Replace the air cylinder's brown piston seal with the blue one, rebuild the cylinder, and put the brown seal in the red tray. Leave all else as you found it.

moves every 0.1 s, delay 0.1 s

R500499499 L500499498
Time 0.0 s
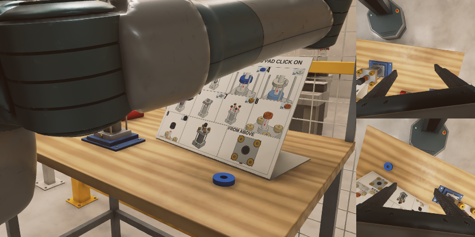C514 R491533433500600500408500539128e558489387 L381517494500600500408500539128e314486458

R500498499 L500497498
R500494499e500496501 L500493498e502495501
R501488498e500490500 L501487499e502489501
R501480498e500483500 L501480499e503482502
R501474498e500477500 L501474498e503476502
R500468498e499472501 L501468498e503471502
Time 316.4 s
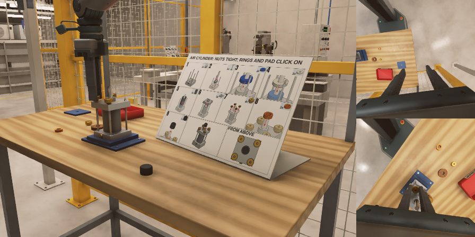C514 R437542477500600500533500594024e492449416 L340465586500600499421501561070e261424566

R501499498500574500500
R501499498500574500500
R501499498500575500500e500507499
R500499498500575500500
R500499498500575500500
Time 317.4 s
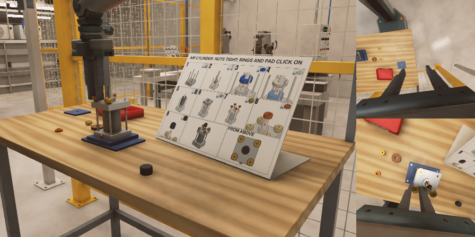C514 R438542476500600500572500430024e492455414 L340464586500600499421501561070e261424566

R499499499500575500500
R499499499500574500500e499508501
R499499499500567500515
R499499499500530500506
R499499499500487500500e499498503
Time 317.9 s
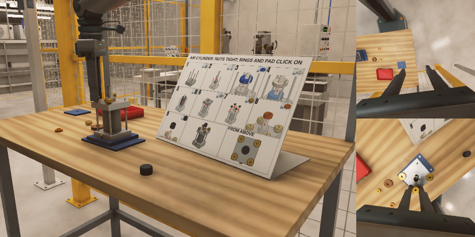C514 R438542476500600500483500401035e492458414 L340464586500600499421500561070e261423566

R500500499500451500500
R500500499500434500500e500492503
R500500499500428500500
R500499499500426500500e500491503
R500499499500426500500
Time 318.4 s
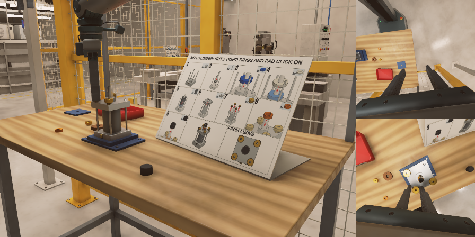C514 R438542476500600500554500416030e492455414 L340464586500600499421501561070e261424566

R499499499500425500500e500491504
R499499499500425500500
R499499499500425500500e499491504
R500499499500426500500
R500499499500426500500e500491502
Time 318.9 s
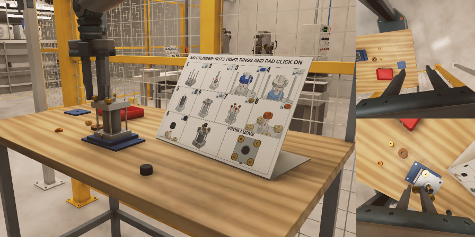C514 R437542476500600500600500501030e492452415 L340465586500600499421501561070e261424566

R500499499500426500500
R500499499500426500500
R500500498500426500500e498493504
R500499498500425500500
R500499499500425500500e499489503
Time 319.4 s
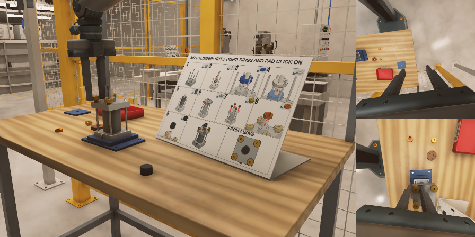C514 R437542476500600500562499578030e492449416 L340465586500600499421500561070e261424566

R500499499499425500500
R499499499499426500500
R499499499499426500500e499492505
R499499499500426500500
R500499499500425500500e499491503
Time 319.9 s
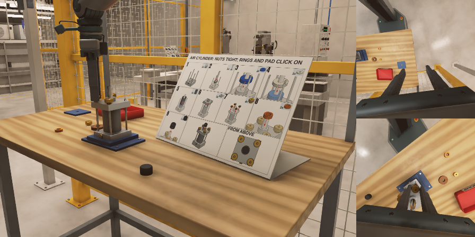C514 R437542476500600500467500594030e491446417 L340464586500600499421501561070e261423566

R500500498500425500500
R500499498500426500500
R500499499500426500500e497491506
R500499499500426500500
R500499499500425500500
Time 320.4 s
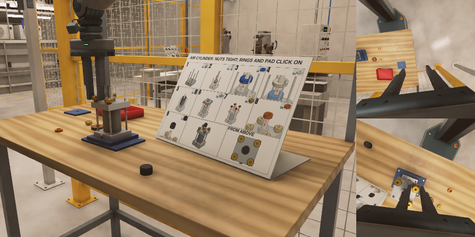C514 R437542476500600500401500514030e491442418 L340464586500600499421501561070e261423566

R500499499500429500500
R500499499500448500500e499494503
R500500498500470500500
hold
hold
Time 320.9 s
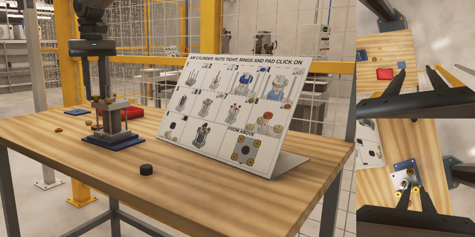C514 R438542476500600500413500451030e490440419 L340464586500600499421501561070e261423566

hold
hold
R499499499500522500470
R499499499500544500500
R500499499500563499500e501506500
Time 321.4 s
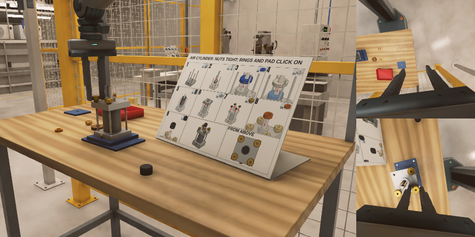C514 R437542476500600500409500458023e491441419 L340464586500600499421501561070e261423566

R500499499500571499500
R500499499500573500500
R500499499500574500500e501508498
R500499499500575500500
R500499499500575500500
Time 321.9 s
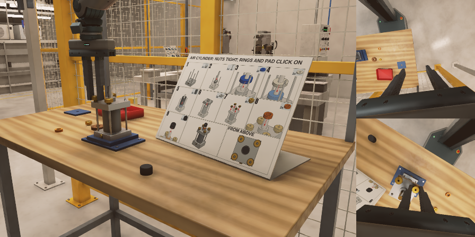C514 R437542476500600500413500549023e491444418 L340464586500600499421501561070e261423566

R500499499500575500500e501507498
R500499499500574500500
R500499499500574500500
R500499499500574500500e501507498
R500499499500575500500
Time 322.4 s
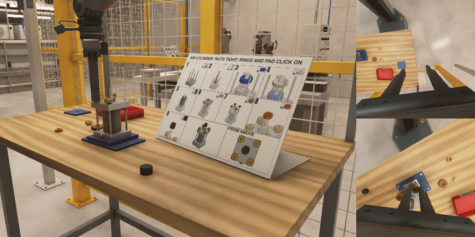C514 R437542476500600500494500600023e492448416 L340464586500600499421501561070e261424566

R500499499500575500500
R500499499500575500500e500509499
R500499499500575500500
R500499499500574500500e500505500
R500499499500574500500
